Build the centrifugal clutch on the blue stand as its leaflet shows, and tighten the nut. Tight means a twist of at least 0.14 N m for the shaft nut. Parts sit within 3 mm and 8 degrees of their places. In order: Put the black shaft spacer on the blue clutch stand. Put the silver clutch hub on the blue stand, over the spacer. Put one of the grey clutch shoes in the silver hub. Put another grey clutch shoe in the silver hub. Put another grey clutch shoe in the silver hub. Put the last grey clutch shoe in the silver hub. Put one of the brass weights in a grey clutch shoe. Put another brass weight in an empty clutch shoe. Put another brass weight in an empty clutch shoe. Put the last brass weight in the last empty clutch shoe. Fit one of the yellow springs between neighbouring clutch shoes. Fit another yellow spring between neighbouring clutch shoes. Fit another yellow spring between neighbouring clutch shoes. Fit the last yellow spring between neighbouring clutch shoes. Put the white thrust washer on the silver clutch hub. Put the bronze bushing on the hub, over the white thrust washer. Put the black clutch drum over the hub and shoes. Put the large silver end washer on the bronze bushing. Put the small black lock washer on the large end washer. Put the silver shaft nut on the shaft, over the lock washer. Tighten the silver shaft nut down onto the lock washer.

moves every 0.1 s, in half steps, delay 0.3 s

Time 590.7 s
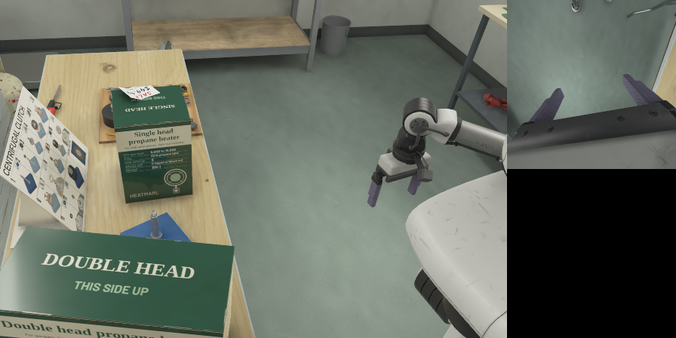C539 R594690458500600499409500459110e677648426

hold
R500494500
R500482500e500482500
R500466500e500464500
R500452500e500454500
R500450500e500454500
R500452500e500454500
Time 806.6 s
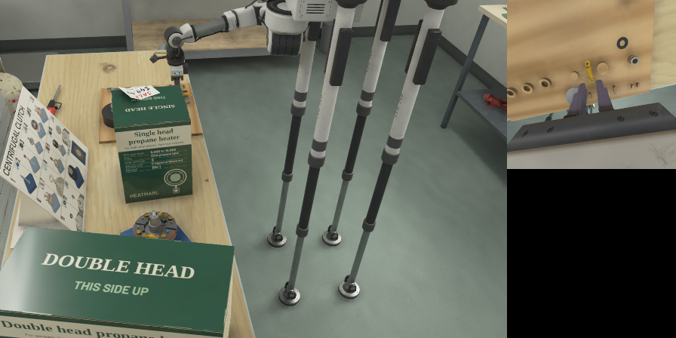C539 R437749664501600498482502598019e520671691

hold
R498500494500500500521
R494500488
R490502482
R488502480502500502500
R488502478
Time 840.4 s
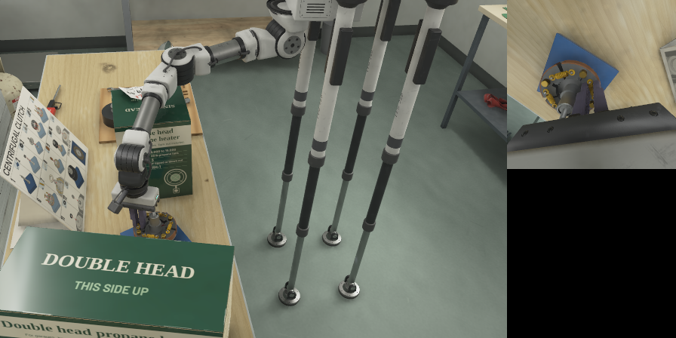C539 R435738472499600499401499516018e454663559

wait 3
R500490500
R500476500
R500454500
R500432498
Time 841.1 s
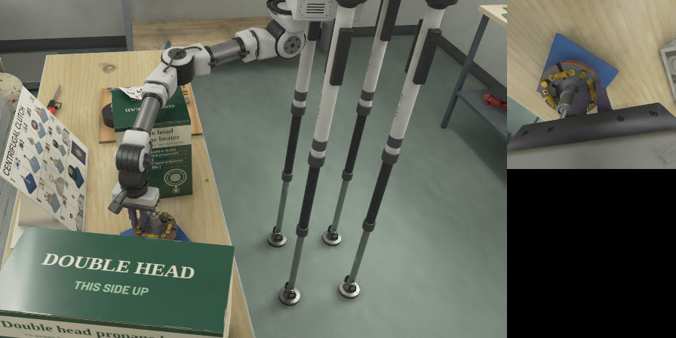C539 R435737472499600499401499516016e454662559

R500410500
R500396502500502498538
R498390510500506498500
R498392518500510500500e494452522
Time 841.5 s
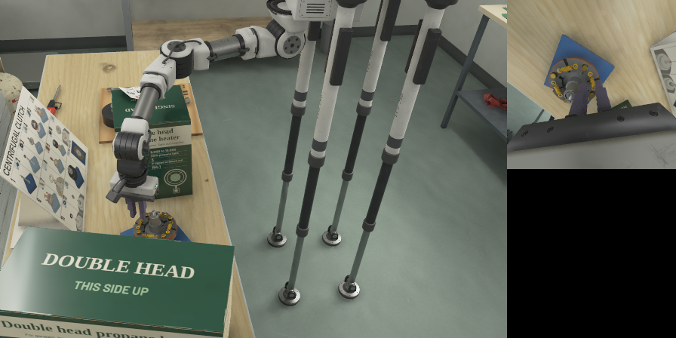C539 R435723472499600499401499516016e453655560

R497394530500510500500
R497398542500510500500
R495400550500510500500
R495404556500510498500
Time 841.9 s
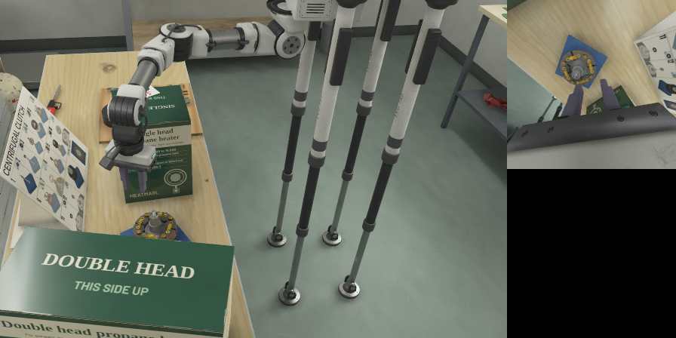C539 R435700476499600499402500522047e451644565

R493416568500510498500
R490432582500510500500
R490458598502510500500
R490480608502510500500
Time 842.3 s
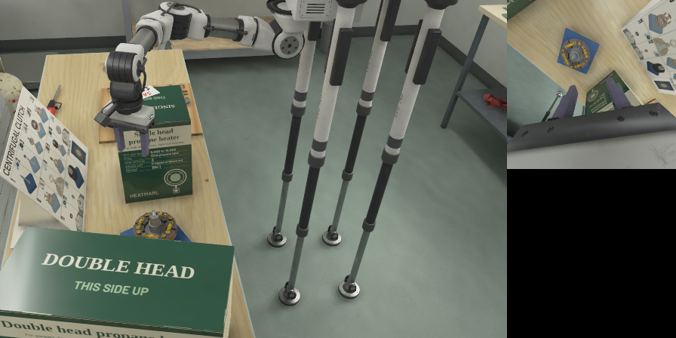C539 R434680489499600498404500529054e449633577

R490494610500510498500
R488498612500510498500
R488500612500510498500
R490500612500508500500
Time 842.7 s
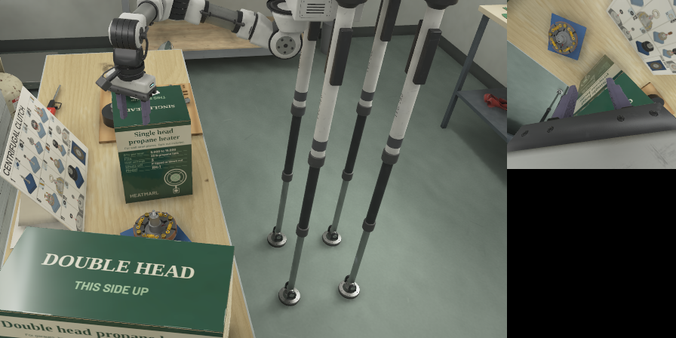C539 R432674511499600499407499536054e446629599

R490502612502508500500
R490502612502510498500
R490502612500510498500
R490500614500510500500
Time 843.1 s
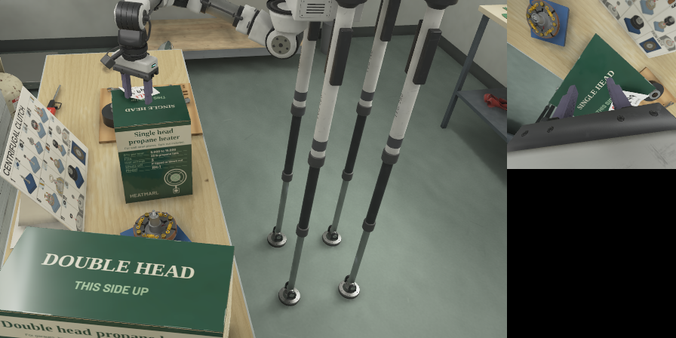C539 R430674535499600499409499542054e449628623

R490500614500510500500e538514593
R490500612502510498500
R488500612502510498500
R490502612500510500500
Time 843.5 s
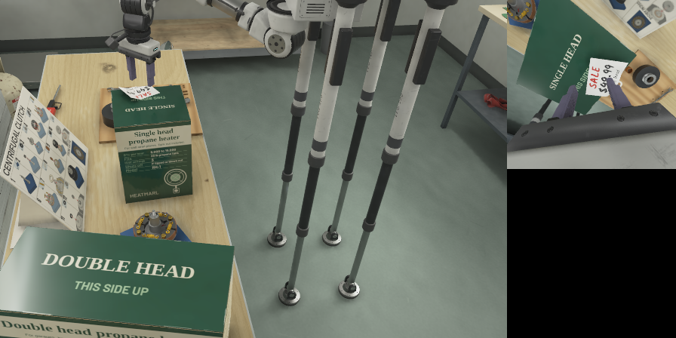C539 R428674559499600499413500549054e456630644

R492510612500510500500
R492522606502510500500
R492550588502510498500
R493578570502510498500
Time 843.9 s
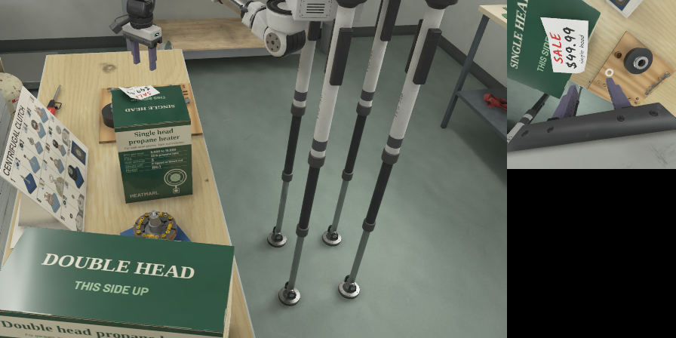C539 R426675583499600499417500555054e468633662

R493596552500510500500
R495602540500510500500
R497606536500510500500
R497606534502510502500e520556520
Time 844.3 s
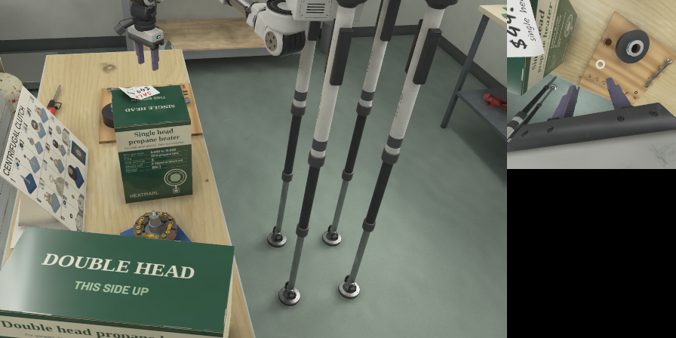C539 R425690599500600499421500562054e476642672

R497606532502510502500
R497608528500510500500
R498608522500510500500
R500608514500508500500
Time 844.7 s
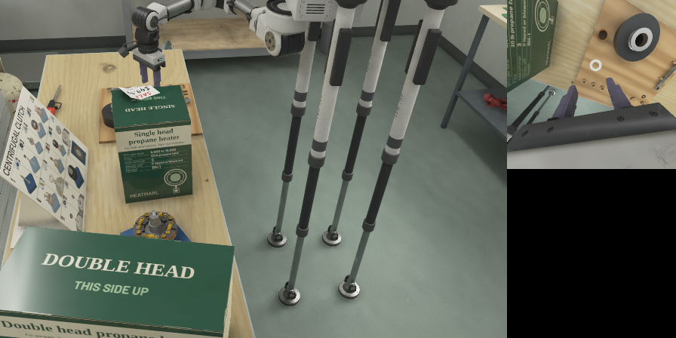C539 R424713606499600500426500567054e480654677

R500602506500506500500
R500592502e502554494
R500574500
R500558500
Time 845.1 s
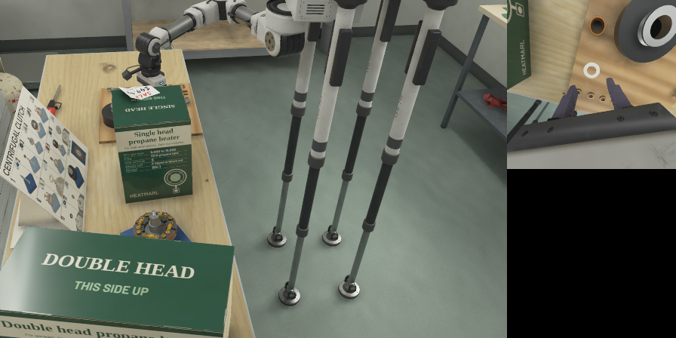C539 R424736610500600499430501572054e482665678

R500540500
R500524500
R500510500
hold
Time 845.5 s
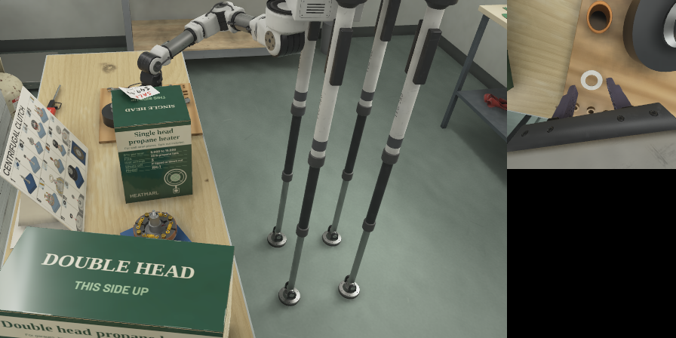C539 R424749610500600499430500572054e482672676

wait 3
R500502500
R502506500
R502510502
R502510502
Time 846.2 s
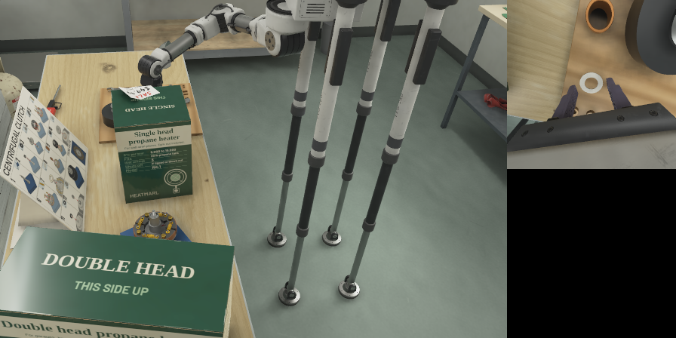C539 R424750610500600499430500572054e482673676

R502510502
R502512500
R500512500
R500510500
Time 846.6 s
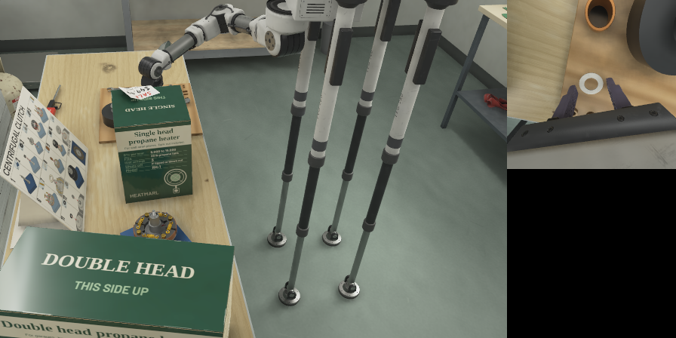C539 R424752610500600499430500572054e482674676

R500506500
hold
hold
R500500500500502500480
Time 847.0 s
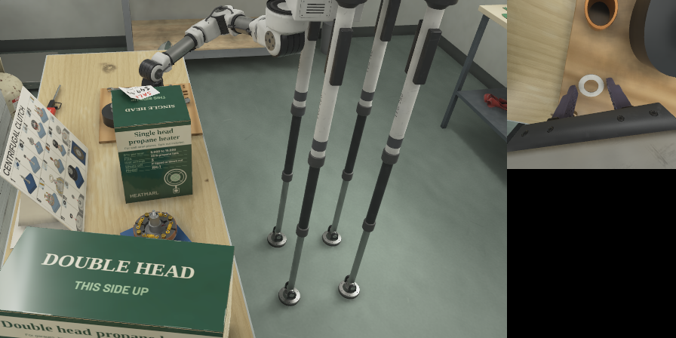C539 R424754610500600499430500572054e482675676

hold
R500500500500500500500
hold
hold
hold
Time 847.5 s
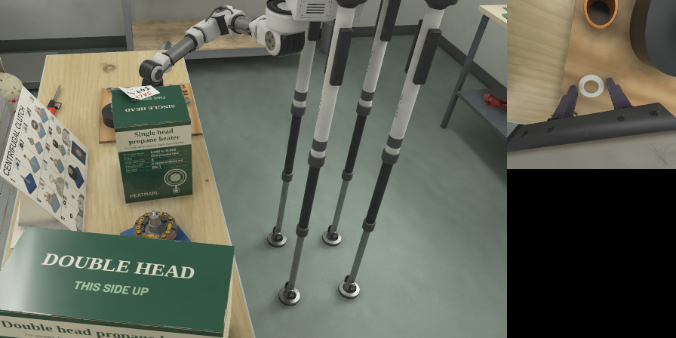C539 R424754610500600499431500572052e482675676

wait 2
R500488500
R500474500
R500452500
R500432500
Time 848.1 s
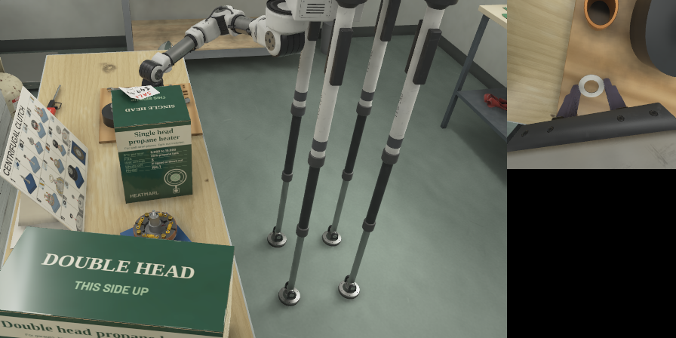C539 R424754610500600499431500572044e482674676

R500410500500504500500
R500394498500508500500
R500388494500514498500e498454504
R502388488500520498500
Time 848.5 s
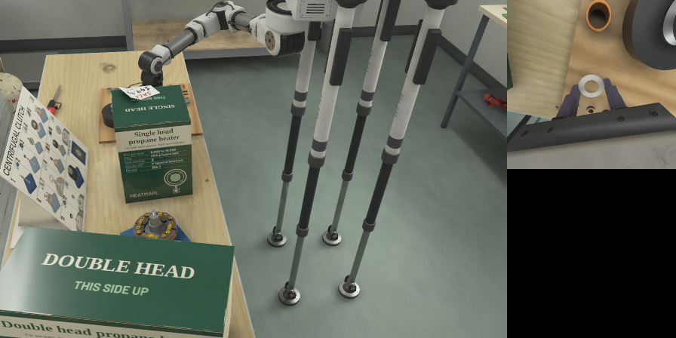C539 R424742610499600499431500572044e482667678

R502390478500522500500
R505390470500522500500
R507392466500522500500
R507392466500522498500
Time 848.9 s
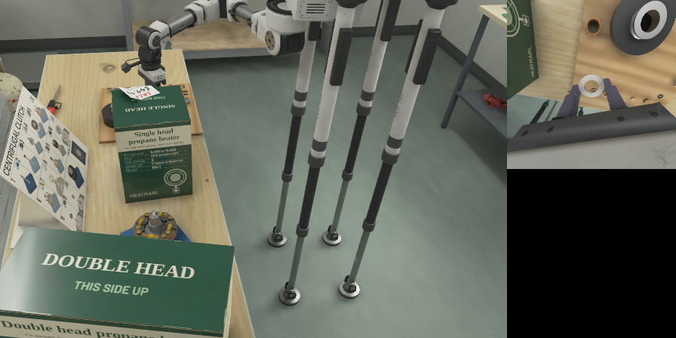C539 R425718608500600500440500580044e481656678

R505392464498520498500
R505396460498520500500
R509406448500522500500
R511418432500522500500
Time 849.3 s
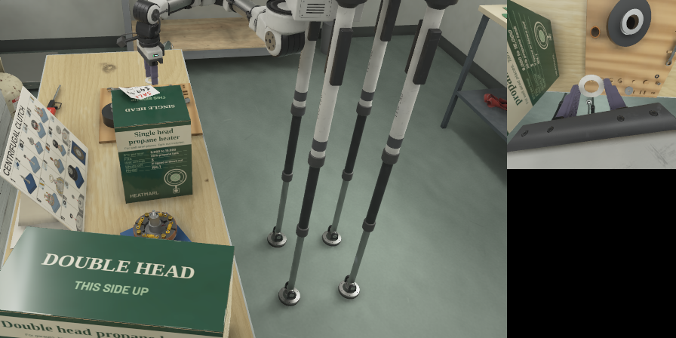C539 R426695601500600500454500589044e477643674

R514448410500522500500
R516476394500522500500
R516492388500520500500
R516498386498520500500
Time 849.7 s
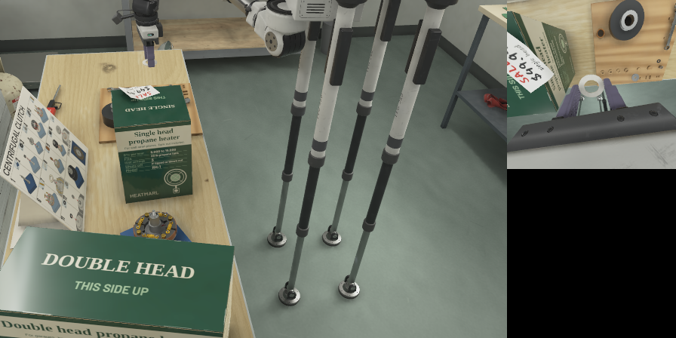C539 R428676589499600500469500595044e470631664

R518500386498522500500e452484417
R520500388498522500500e456486413
R518500388500522500500e460484407
R518502388500522500500
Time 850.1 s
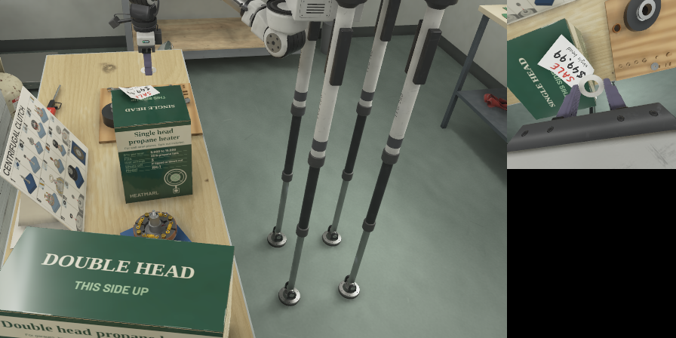C539 R431674565500600500485500599044e459625647

R518502386498520500500e466500401
R518500388498520502500e466518399
R518500388500522500500e474514395
R518502388500522500500e486502392
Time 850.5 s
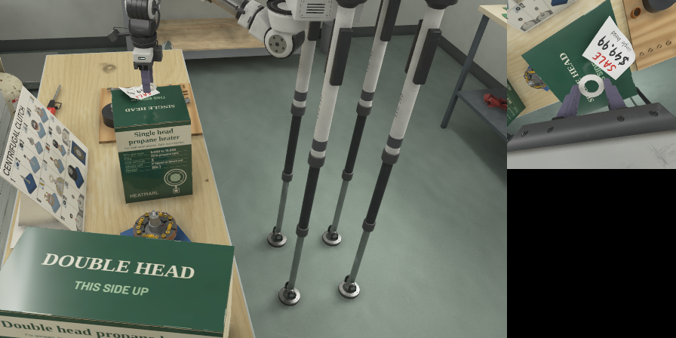C539 R435674540500600500501500600044e451623626

R518502388500522502500
R520502388498522502500
R518510388498522500500
R516524392498520500500
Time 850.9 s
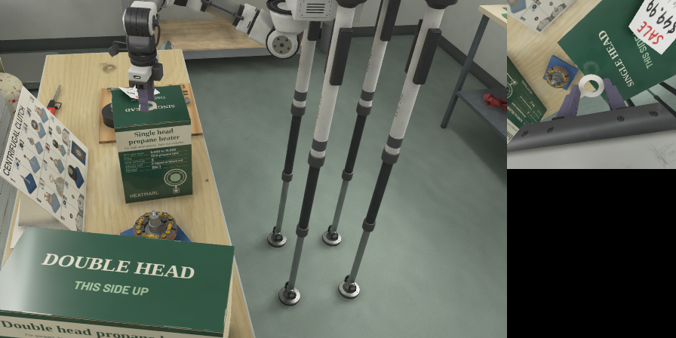C539 R439674516500600500517500599044e448624602

R516550406500520500500
R514572420500522502500
R509588432498522502500
R507598442498522500500
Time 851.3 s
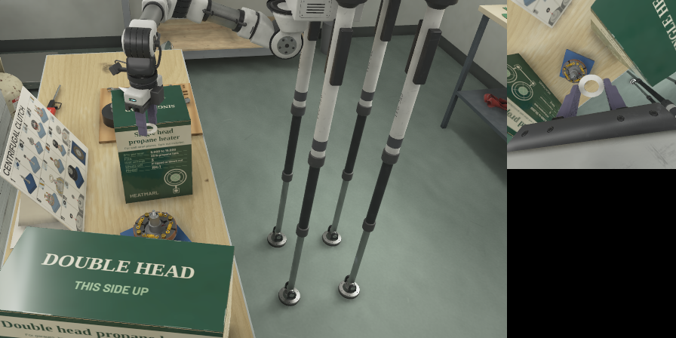C539 R443678493500600500533500595044e450627580

R507604450500522500500
R507604456500520502500
R505600470498518502500
R500594484498518500500
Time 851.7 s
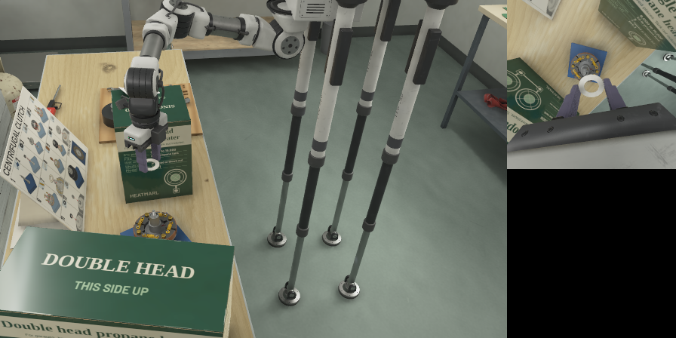C539 R445697478500600500548500588044e452637567

R498578494498512500500
R500560498500506500500
R500540502
R500524502
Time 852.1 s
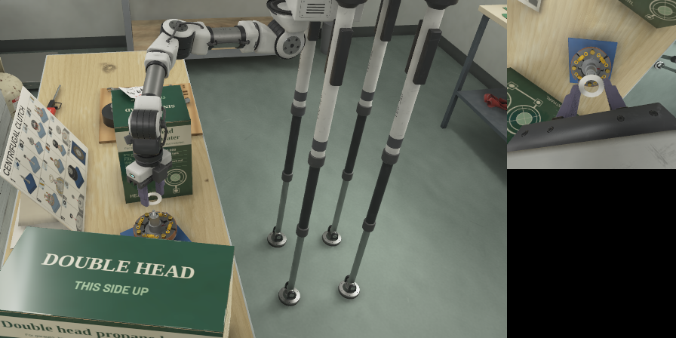C539 R446717473500600499560500580044e453647561

R500512502
R500504500
hold
hold
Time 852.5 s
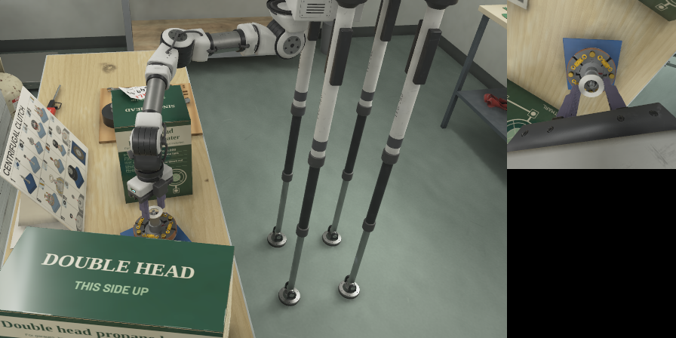C539 R446725473500600499561500579044e453650561

hold
R500502500
R498506502
R498510502
R498512500
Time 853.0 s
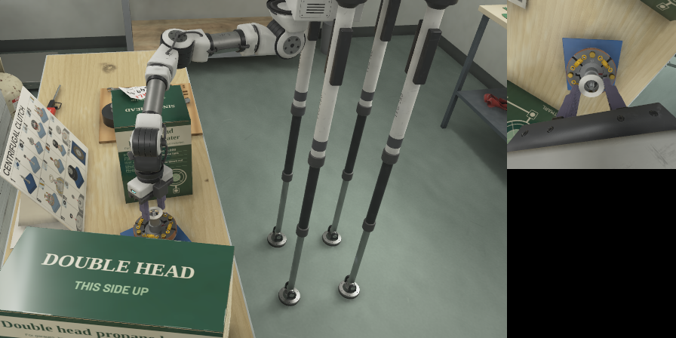C539 R446725473500600499561500579044e453650561

R500512500
R500512500
R500512500
R500512500
